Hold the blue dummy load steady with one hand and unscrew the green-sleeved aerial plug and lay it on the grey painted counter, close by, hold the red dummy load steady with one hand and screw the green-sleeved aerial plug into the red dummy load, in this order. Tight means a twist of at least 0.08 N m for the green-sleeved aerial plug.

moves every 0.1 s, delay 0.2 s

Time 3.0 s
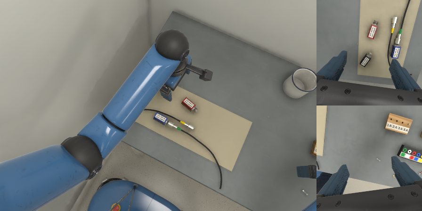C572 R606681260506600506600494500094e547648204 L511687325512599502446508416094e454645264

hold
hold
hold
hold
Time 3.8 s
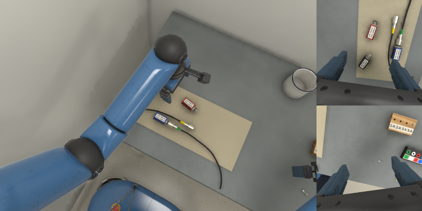C572 R603684261504600509600496501091e547652204 L511690325514599501446508416094e454649263

R457502525509494509460 L491506492494499493500
R455503525509494511500 L491506491494500492460
R454503525508494512500 L492506491494500492474
R455503525507494513500 L492507491494499492500
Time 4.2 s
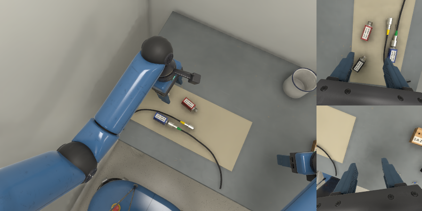C572 R583685273488597522599510511036e542654202 L507693321525596492447507415043e448651261

R455503525505494514500 L492506492494499492500
R454502525504494515500 L492506491494500492500
R453502525503494516500 L492506491494500492500
R453502524502494517500 L491507491494500492500
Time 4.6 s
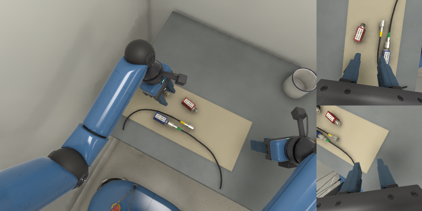C572 R566686282469591527594527520036e539654204 L504695317536592485449506414038e443653258

R454501523500494518500 L491507492493499492500
R454501523498495518500 L491506492493499492500
R454501522495495519500 L492505492494500492500
R454500522493495520500 L492506491494500493500
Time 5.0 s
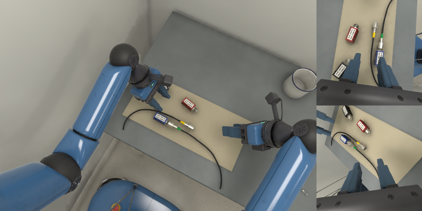C572 R545687293444580522582550527036e539652210 L500698314547585476450503413038e439655255

R454500522491496520500 L491506491494499493500
R455500521488497520500 L491506492494499492500
R460499519485498520500 L492505492495500493500
R466498516483498518500 L494504494496500494500
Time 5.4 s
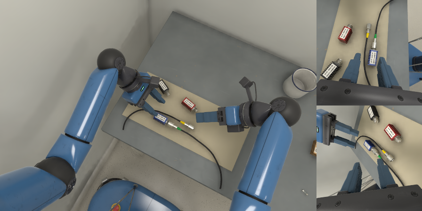C572 R525688302422562508562576523036e540646224 L496701310557577470451501413038e435656253

R476498511483499514500 L496503496496500496500
R486498506485500509500 L497502497498500498500
R494499502491500505500 L498501498499500499500
R498499500497500501500
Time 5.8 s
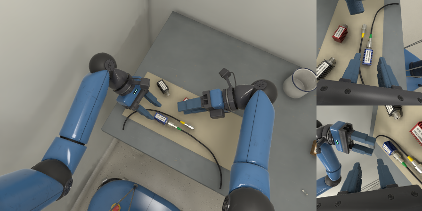C572 R513687307410543493543590503036e542634240 L494703308561571466451500413038e434656252

hold
hold
L502503499
L505508499
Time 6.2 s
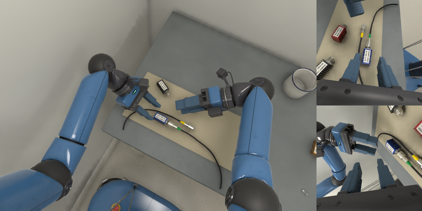C572 R513687307410542492542591500036e543633241 L494703308562571465451500413038e434656252

L508515498
L509520497
L508520497
L506517497
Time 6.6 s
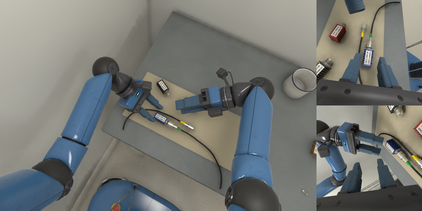C572 R513687307410542492542591500036e543633241 L497709307562571465451500413038e435656253

L503511498
L502506499
L501503499
hold
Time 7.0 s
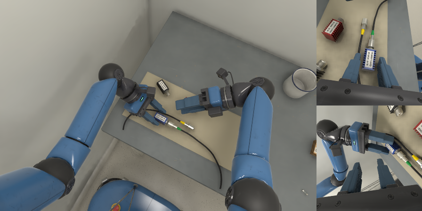C572 R513687307410542492542591500036e543633241 L499714306562571465451500413038e436656253

hold
L500500500500500500461
hold
hold
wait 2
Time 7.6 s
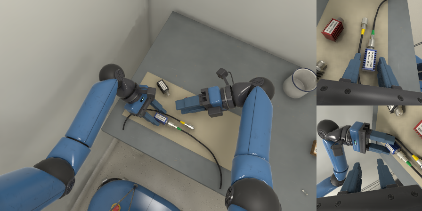C572 R513687307410542492542591500036e543633241 L499715306562571465451500413038e436656253

hold
hold
hold
L500494500
L500487500
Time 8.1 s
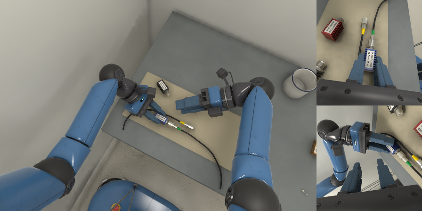C572 R513687307410542492542591500036e543633241 L499715306562571465451500413024e436656253

R500500500 L500477500
L500470500499501498500
R500501500 L500469501495504492500
L499471502490507486500
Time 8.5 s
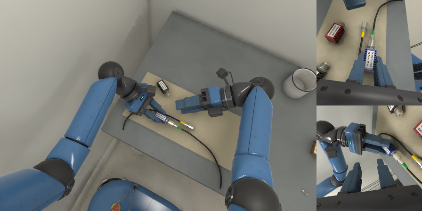C572 R513687307410542492542591500036e543632241 L499707306562571465451500413024e435656252

R500501500 L498477503489509484500
L499483504490508484500
L499488503492506488500
L499492501495504493500
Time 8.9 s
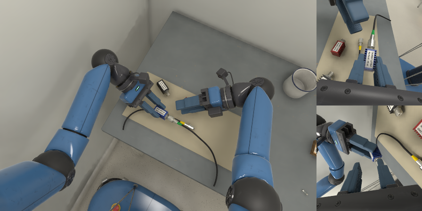C572 R513687307410542492542591500036e543632242 L499696307569552450442500419024e436653262

hold
hold
L500499499
hold
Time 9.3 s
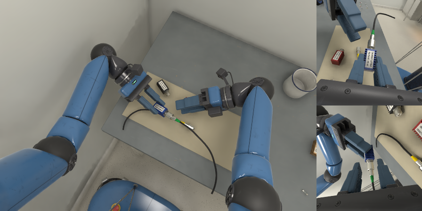C572 R513687307410542492542591500036e543632242 L498694308571542444438500421024e436652265

R499500500500500500496
R496502497
R492504494
R486506491501500500500
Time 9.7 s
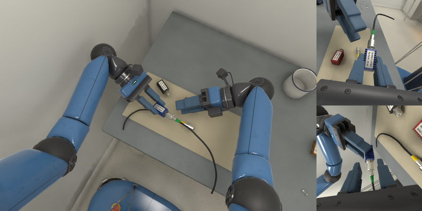C572 R512688307410542492542591500034e542633241 L499694308571543444438500421024e436652265

R483507490
R485506492501500499500
R491504495
R496502497
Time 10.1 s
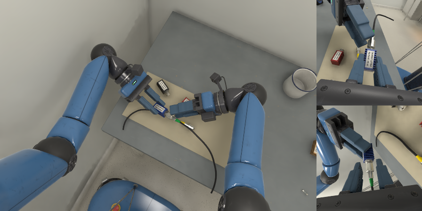C572 R507690303410542492543591501032e538639235 L499694308571543444438500421024e436652265

hold
hold
R500500500500500500468
hold
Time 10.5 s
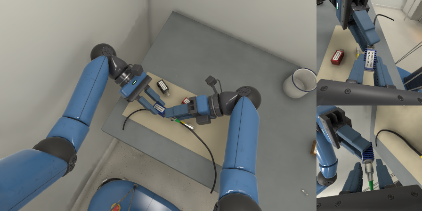C572 R505691302410543493543590501032e537640234 L499694308571543444438500421024e436652265

hold
hold
hold
hold
hold
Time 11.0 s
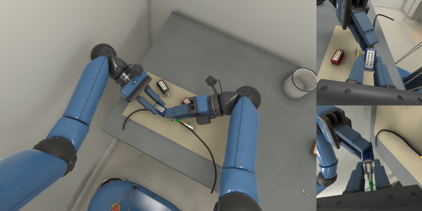C572 R505691303410543493543590501018e538640234 L499694308571543444438500421024e436652265

hold
R500500500506497496500
R500500500512494490500
R499500499522490482500
R499500499530486476500
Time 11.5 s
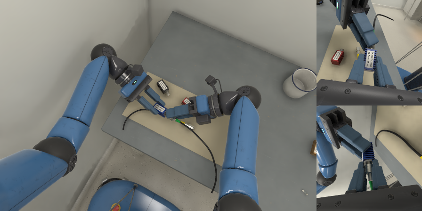C572 R505691303412547493547588508017e536641232 L499694308571543444438500421024e436652265

R499500499535484473500
R500500499537483471500
R500501499538482470500
R500501499538482470500
